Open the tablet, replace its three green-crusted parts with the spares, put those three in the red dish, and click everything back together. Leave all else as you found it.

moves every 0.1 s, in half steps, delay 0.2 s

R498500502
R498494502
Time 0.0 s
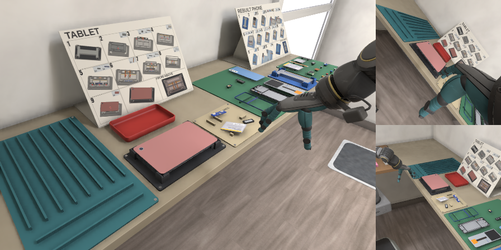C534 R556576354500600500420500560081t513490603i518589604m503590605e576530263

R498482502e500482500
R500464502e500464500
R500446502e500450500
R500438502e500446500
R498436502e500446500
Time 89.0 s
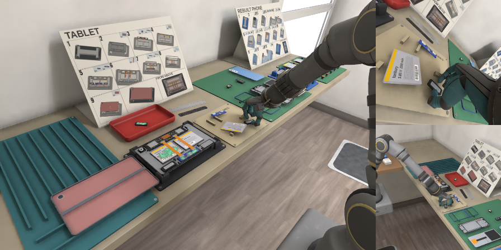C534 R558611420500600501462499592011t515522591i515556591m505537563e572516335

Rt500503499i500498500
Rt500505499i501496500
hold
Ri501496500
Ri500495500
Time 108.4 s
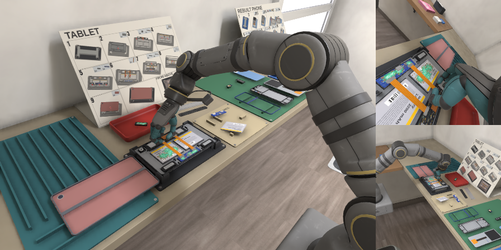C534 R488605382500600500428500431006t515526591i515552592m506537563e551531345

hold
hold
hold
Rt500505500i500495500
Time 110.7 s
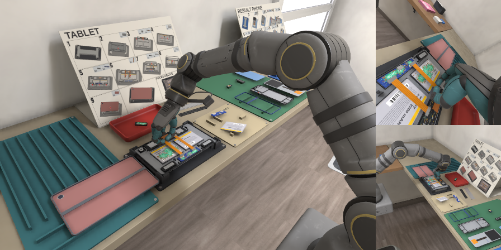C534 R489605382499600500428500431000t514531590i516547592m506537556e552531345

hold
hold
R500500500
Rt501503498i501496498
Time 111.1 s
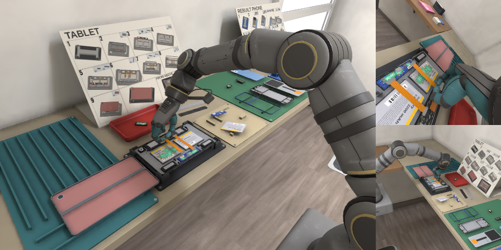C534 R489603382499600500428500430000t514531590i516547592m506537556e552530345

R502498502
R512492511500500498500
R523488521498500498500
R536488536496500496500
R548492546
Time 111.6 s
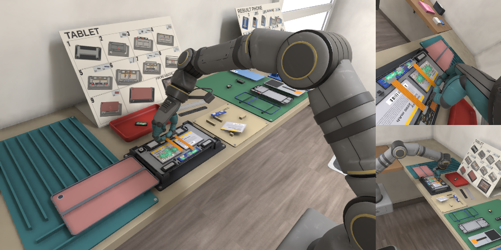C534 R489602382500600500428500430000t515530590i516546591m506537556e552530345

R554498553496500496500
R554504553496500496500
R542512542496498496500
R531518532
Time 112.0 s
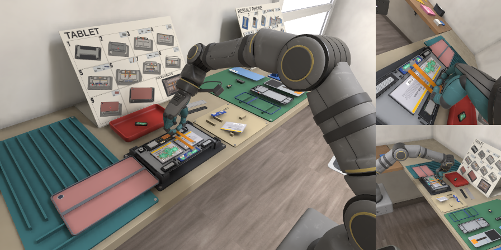C534 R497601390502600498428500431000t515530590i516546591m506537556e554533348

R517524519
R510526508
R504524502
R502516500
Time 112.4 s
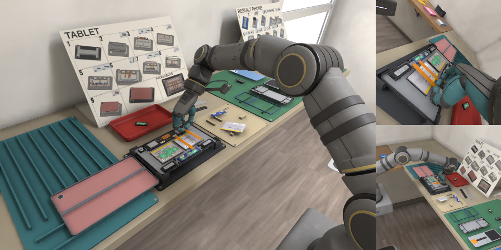C534 R502605395503600496429500430000t515530590i516546591m506537556e555538352

R500510500
hold
hold
Rt501503499i500498499
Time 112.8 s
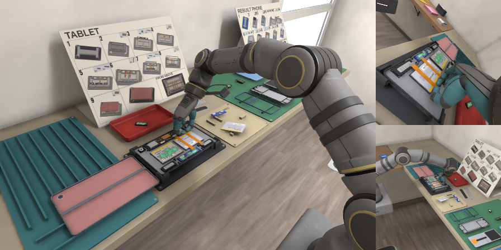C534 R502607395503600497429500430000t515530590i516546591m506537556e555538352

Rt500501500i500499500
Rt500499500i500501500
Rt500498500
Rt500497500i500503500
Rt500496501i500503501
Rt500493502i499508501m500500501
Ri499509501m500500503
Rt499494501i498509501m500500505
